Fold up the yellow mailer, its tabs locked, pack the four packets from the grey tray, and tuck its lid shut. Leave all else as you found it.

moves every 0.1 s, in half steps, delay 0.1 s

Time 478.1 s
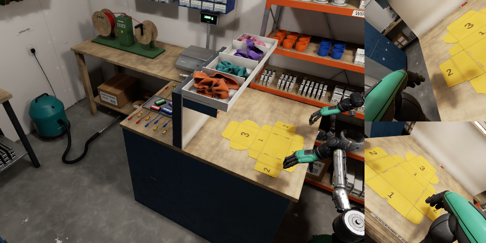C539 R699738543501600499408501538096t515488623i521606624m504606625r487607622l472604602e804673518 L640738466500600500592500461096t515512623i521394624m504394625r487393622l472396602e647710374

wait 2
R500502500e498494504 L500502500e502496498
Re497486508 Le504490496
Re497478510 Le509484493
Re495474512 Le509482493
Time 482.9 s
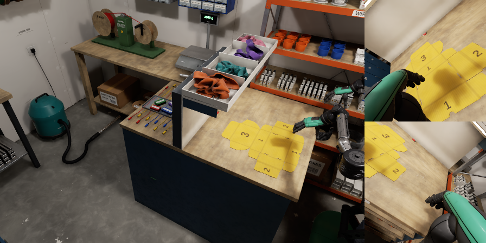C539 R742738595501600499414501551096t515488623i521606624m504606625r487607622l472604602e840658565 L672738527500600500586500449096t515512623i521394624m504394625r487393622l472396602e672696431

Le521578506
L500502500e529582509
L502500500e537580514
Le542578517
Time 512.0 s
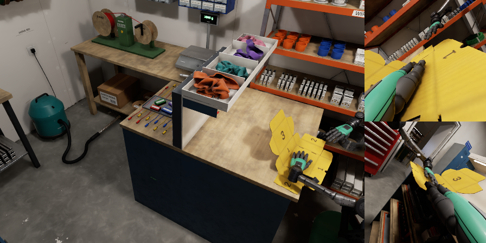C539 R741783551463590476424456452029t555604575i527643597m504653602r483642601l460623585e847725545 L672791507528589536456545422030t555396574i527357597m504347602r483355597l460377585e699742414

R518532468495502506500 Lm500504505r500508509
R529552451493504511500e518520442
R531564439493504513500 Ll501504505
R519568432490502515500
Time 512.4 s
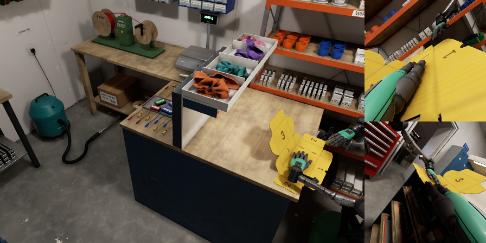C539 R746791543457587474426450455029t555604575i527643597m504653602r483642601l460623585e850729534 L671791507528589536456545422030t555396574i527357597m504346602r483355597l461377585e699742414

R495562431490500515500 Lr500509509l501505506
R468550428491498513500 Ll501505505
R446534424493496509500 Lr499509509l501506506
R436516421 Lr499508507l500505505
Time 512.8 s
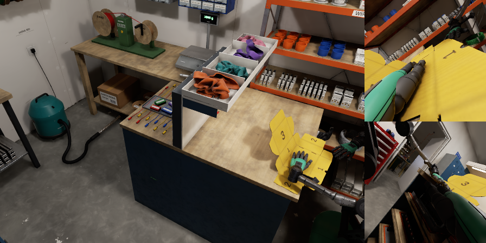C539 R745802529449580469431441458029t555604575i527643597m504653602r483642601l460623585e846737525 L672791507528589536456545422030t555396574i527357597m504347602r483355598l461377586e699742414

R434502418500500502500e474522483 Lr499508507l500504504
R434492420 Lm500503503l500504503
R441482427 Lr499508508l500504503
R452466443500502498500 Ll500504502
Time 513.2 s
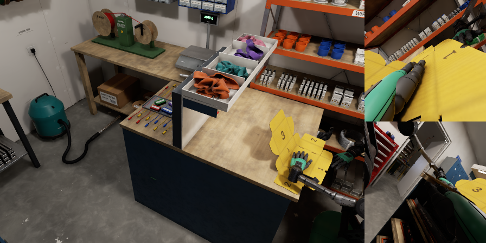C539 R729803510448579468433438458029t555604575i527643597m504653602r483642601l460623585e839743520 L672791507528589536456545422029t555396574i527357597m504347603r483356598l460378587e699742414

R464450464503504494500 Ll500503501
R475438485507510489500 Lr499508508l500502501
R478432502510514485500l500501499 Lr499508508l501502501
R472430517510514481500 Ll500501500
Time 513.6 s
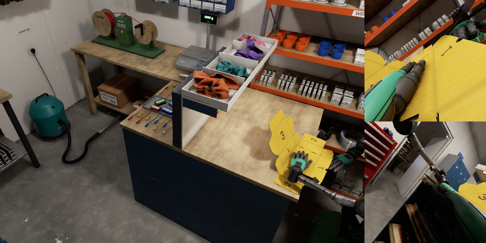C539 R723793503452583473427445460029t555604575i527643597m504653602r483642601l460622587e841741526 L672791507528589536456545422030t555396574i527356596m504346601r482355597l460377584e699742414

R461436530513512475500
R453452545515512471500l498503497 Li500501502r500508509l500499499
R452470551515510471500l496505494 Ll500503504
R461486544513506477500l495506492 Lm501505506
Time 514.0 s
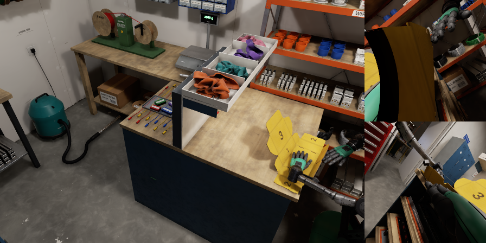C539 R716783509466593484416462461029t555604575i527643597m504653602r483642601l466619590e833745528 L671791507529589535457545422031t555396574i526355596m503345600r481354596l460377583e699742414

R472496531508502485500l494506492 Lt501500501m502506506
R488504517l494503495 Li501500500r501510510l501504505
R495504508r498503495l494501498
R498504504498502496500r497504495l494501498 Li500501501m502505506r502509509
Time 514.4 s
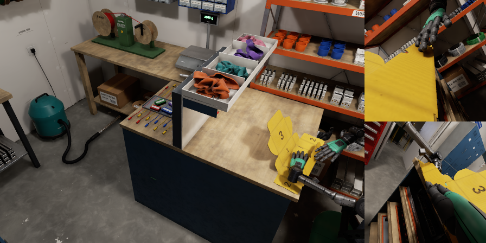C539 R712781514473596489413471460029t555604575i527643597m504653602r485642601l462625582e827747529 L671791507528589535457545422030t556396575i527356597m503347601r481355597l460377584e699742414

Rr497504494l495499501 Li500501500m502506507r502510510l501502503
Rr497504494 Lm503505506
Rr497503494 Lr502510510l501503504
Rr498503494l497498502 Li499500500r502510510l501504505
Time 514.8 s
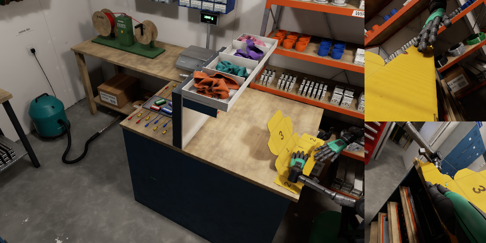C539 R712781514474596489413472460029t555604575i527643597m504653602r483643600l459626582e827747529 L671791507528589535457545422030t556396575i527357597m504346602r482355597l460377584e699742414

Rr498503494l497498502 Lm502506506
Rr498502494l497497503 Lr502510510l500504505
Rr498502493
R504508498498500500500r500501497l498497504e507502489
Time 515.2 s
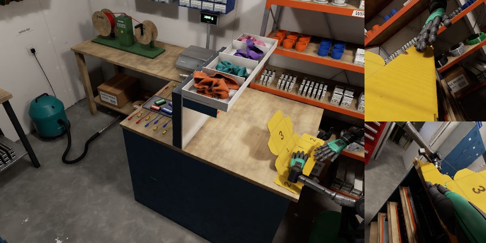C539 R712781514474596489413472460029t555604575i527643597m504653602r481645596l459625582e827747529 L671791507528589536457545422030t556396575i526357597m504347602r482355597l460377585e699742414

R518510486493500507500r501499503l498496504 Ll500503503
R537516472491500513500r502498504l498497503 Lr502510510
R560524462490502515500r501498503l499498501 Lm502505506
R575524472493504511500l500498502 Ll500504505
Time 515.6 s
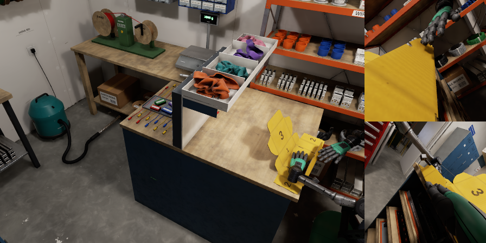C539 R719783509465592485416462462029t555604575i527643597m504653602r482644597l457622586e838743526 L671791507528589536457545422030t556396575i526357597m504347602r482355597l460377585e699742413

R578508506498506502500r500501500l501500501e576438502
R572488542501508492500l502501500e563438511 Lm502505505l500504504
R565470567502512486500l502501499e555436516 L505520494490502501500
R552460582498516484500e543444515 Lr503511510
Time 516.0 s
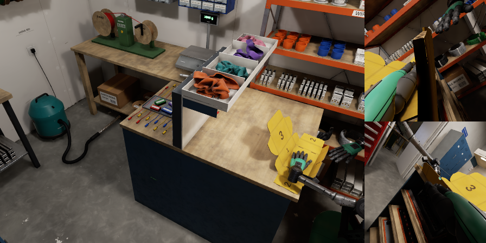C539 R734781515466593487413463468029t555604575i527643597m504653602r482645597l459622586e852729528 L671791507528589536457545422030t556396575i526357597m504347602r482355597l460377585e699742413

R523452587488524485500 Ll500505504
R493448588473534487500
R464444589463542490500 Lr503511511l500505505
R446442589457546491500
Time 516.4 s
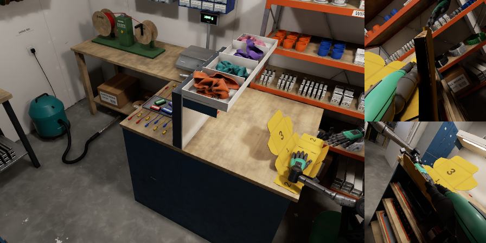C539 R734770533470593478405468495029t555604575i527643597m504653602r482645597l460622585e852728529 L671791507528589536457545422030t556396575i526357597m504347602r482355597l460378585e699742414

R440440588457548491500
R447446579461544492500
R462460558468532495500
R474474535480522498500
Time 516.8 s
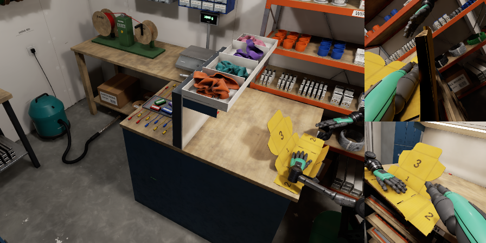C539 R724758549466586462408478532029t555604575i527643597m504653602r482645597l460622585e841737535 L671791507528589536457545422030t556396575i526357597m505347602r483355597l460378585e699742414

R488488517 Ll500505506
Lr502510511
R498502500500500500500 Ll500504505
hold
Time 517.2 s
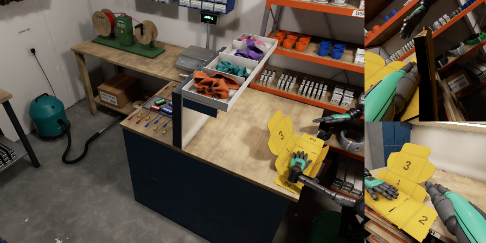C539 R722757551464585461409479537029t555604575i527643597m504653602r482645597l460622585e839738535 L671791507528589536457545422030t556396575i526357597m505347602r482355598l460377585e699742414

R498500500 Ll500504504
Rt502499500i500499501 Lr502510510l499503504
Rt516486508i499493508m500496505r500498501
Rt523458526i497482517m500483514r502491509l502498502 Lm502504504r502509509
Rt505430542i496474521m500467520r503483514l505493508 Lr502510509l500504504
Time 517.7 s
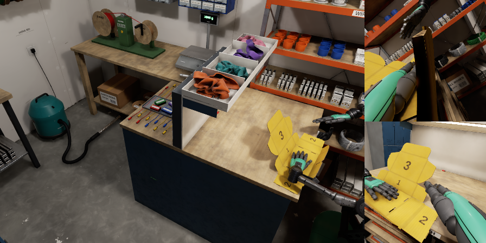C539 R722757551464585460409479537031t561601576i526641600m504652603r482644598l460622585e839738535 L671791507528589536457545422030t556396575i526357597m505347602r482355598l460377585e699742413

Rt464413541i496475516m500464516r504469520l509486514 Lr502509509
Rt445426523i497480510m500476508r503477513l510484514 Lm501504505r503510510
Rt456455505m500486503r502483507l506491508 Lr503511510l500504504
Rt479479497r501492503l503495503 Ll500505504
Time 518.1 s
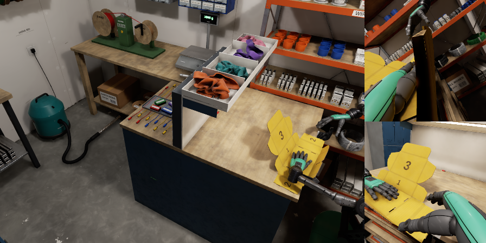C539 R722757551464585460409479537094t532501626i521609623m504611625r487613619l471607600e839738535 L671791507528589536457545422030t556396575i526357597m505346602r482355597l460377585e699742413

Rt492492498
Rt493497499 Lm501504504
Lr503512511l500503503
hold
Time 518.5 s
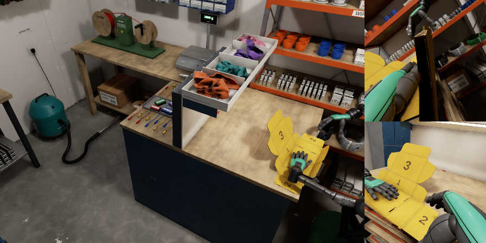C539 R722757551464585460409479537096t517488623i521606624m504607626r487607622l473601604e839738535 L671791507528589536457545422030t556396575i526357597m505347602r482355597l460378585e699742414

R494504495496502502500t499504501i500496501m500496499r500496500l499501500 Lr503511511l500502503
R484510484488508503500t500507502i500493502m500498500
R469516471481512506500t501500500i500498501r500499500 Ll500503504
R455524453475516507500t500501500m500498500r500499500 Ll500505506
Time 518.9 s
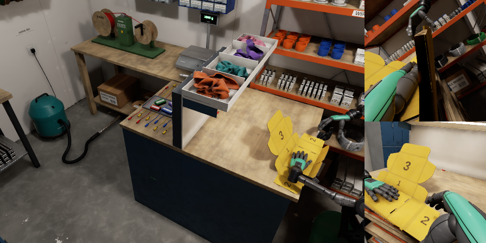C539 R720758548462582457411480541095t515492624i521601625m504604625r487604622l472602604e837741532 L671791507528589536457545422030t556396575i526357597m505346602r482355597l460377584e699742414

R448530444475516507500t500499500i500501500
R447528446485510504500
R450522458494504501500
R448512480496502496500
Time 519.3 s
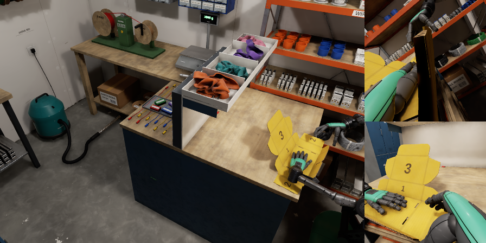C539 R710763538454574450416483551096t515491624i521602625m504602625r487603622l472602604e832746525 L671791507528589536457545422030t556396575i526357597m505347602r482355597l460377585e699742414

R443504502495500491500 Lr502512512
R436498517493500489500 Lm500504505
R430496517491500487500
R430496500492500485500t500502501
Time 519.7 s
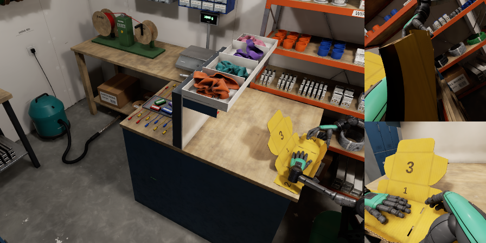C539 R697764537459574446415491552096t515490624i521602625m504602625r487603622l472602604e813752529 L671791507528589536457545422030t556396575i526357597m504347602r482355598l460377585e699742413

R434498479493502487500 Lm501503503r503511511
R446500458497502492500t501504501 Ll500504504
R467500456t502505502
R492502479
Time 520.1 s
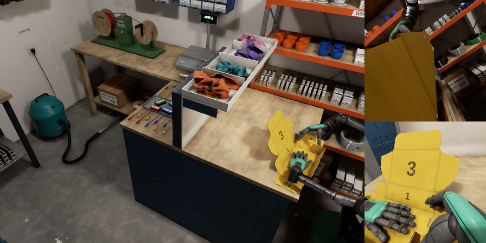C539 R686764533465575443415500552096t513489623i521602625m504602625r487603622l472602604e802753529 L671791507528589536457545422030t556396575i526357597m505347602r482355598l460377585e699742413

R516500516t503503501 Lr503511511
R534500558500500498500e524494521
R545496589503500492500t502500500 Ll500505505
R548492600510500485500t500498500
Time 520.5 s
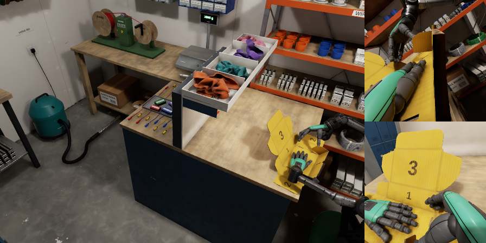C539 R689764537466575444415501552093t516494625i521602625m504602625r487603622l472602604e805752533 L671791507528589536457545422030t556396575i526357597m504347602r482355597l460377585e699742413

R542488597515500477500t499497499 Lm500504504r503511510
R531490590517498476500
R508498573514498479500 Lr503511510
R477512550509500487500
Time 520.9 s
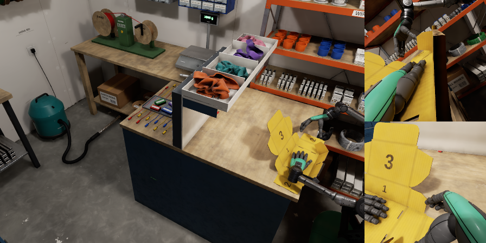C539 R698762558478585452415508552096t515491624i521602625m504602625r487603622l472602604e804747545 L671791507528589536457545422030t556396575i526357597m504347602r482355597l460377585e699742413

R455520523505500492500
R448518494
R453512473 Lr503511511
R464508460
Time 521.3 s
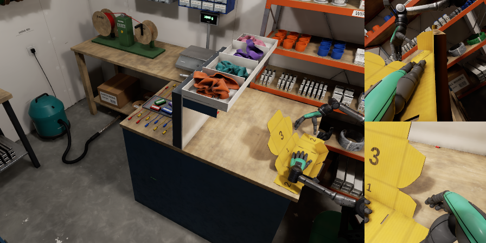C539 R689766561483587454415511552096t515491624i521602625m504602625r487603622l472602604e795746546 L671791507528589536457545422030t556396575i526357597m504347602r482355597l460377585e699742413

R478502457 Lm501503504
R500498462502500502500
R520496466499500508500 Ll501504504
R532494463494500515500 Lm500503503
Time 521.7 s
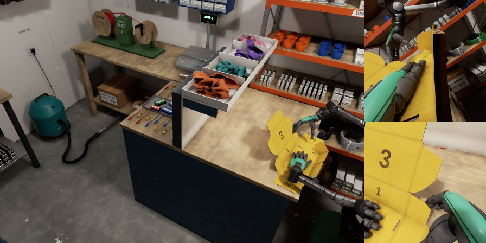C539 R687766552482587455415509552096t515491624i521603625m504602625r487603622l472602604e796748543 L671791507528589536457545422030t556396575i526357597m505346602r482355597l460377585e699742413

R533494457490500519500 Lr503511511l500504505
R526496448485500523500 Ll500505505
R510498443484500520500i501498501 Ll500505505
R488500442484500514500
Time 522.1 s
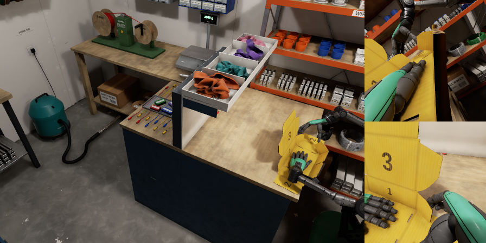C539 R692765544470581450415501553096t515491624i520604625m504602625r487603622l472602604e805751537 L671791507528589536457545422030t556396575i526357597m504347602r482355597l460377585e699742413

R470502444489498507500i502497501
R459506449494498501500
R457504455 Ll500505505
R465502466500500500500
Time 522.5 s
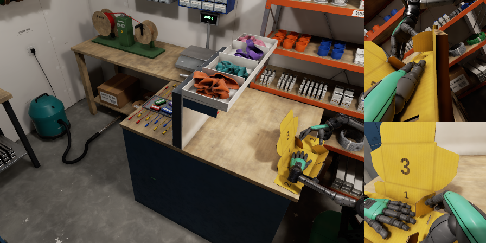C539 R687765532465575443415500552095t515491624i521600626m504602625r487603622l472602604e804753530 L671791507528589536457545422030t556396575i526357597m504347602r482355597l460377585e699742413

R478502478i501503499
Ll500505506
Rt501501500i500504498
Ri500505498 Ll501505506
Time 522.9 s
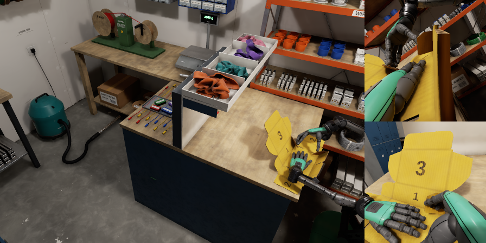C539 R683765527465575443415500552094t514491624i522599626m504602625r487603622l472602604e800754528 L671791507528589536457545422030t556396575i526357597m504347602r482355597l460377585e699742413

Ri499505498 Ll501505505
Rt501500500i499504499 Ll501504504
Ri499505498 Ll500504505
Ll500505505
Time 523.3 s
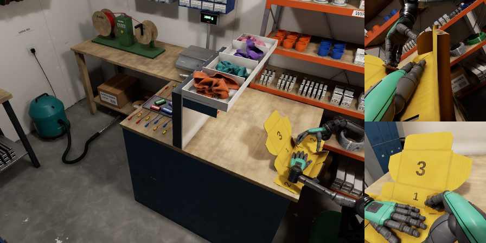C539 R683765527465574443415500552094t515492624i521601626m504602625r487603622l472602604e800754528 L671791507528589536457545422030t556396575i526357597m504346602r482355597l460377585e699742413

Ll500504505
Rt501502500i500504498 Lm500503504
Rt502503500i501505498 Ll500504504
Rt501503500 Lr503512511l500505505
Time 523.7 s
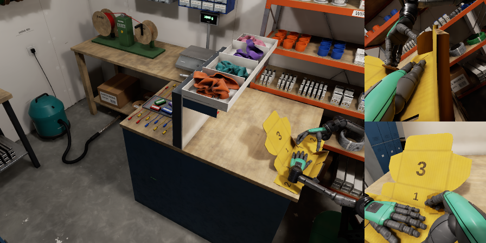C539 R683765527465575443415500552092t516494624i521600626m504602625r487603622l472602604e800754528 L671791507528589536457545422030t556396575i526357597m504346602r482355597l460377585e699742413

Ri501506497
R496502500 Lm500504504l500504504
Ri500506497
Ri500507496 Ll500503503
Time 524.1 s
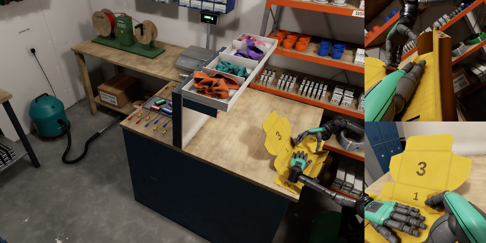C539 R683765527465575443415500552091t516495624i521601626m504602625r487603622l472602604e800754528 L671791507528589536457545422029t556396575i526357597m504348603r483356599l460378587e699742413

Ri500507496 Lm500502502r503510509l500503502
Ri501508496 Lm500502501l500503502
Ri501507496 Ll500503502
Ri501507496 Lm500501501l500503501
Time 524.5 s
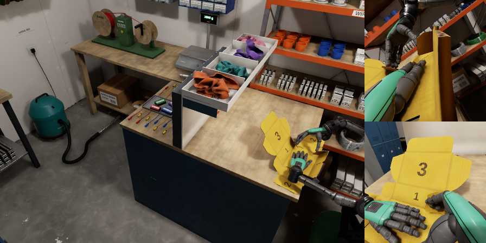C539 R682765527465575443415500552093t516495624i521605624m504602625r487603622l472602604e800754528 L671791507528589536457545422029t556396575i526357597m504348602r483356598l460378587e699742413

Ll500502500
Ll501502500
Ri500505497 Lm501503503l501501500
Ri500505497 Ll501500499
R501500506i500505497 Li500501502m500503504l500503503
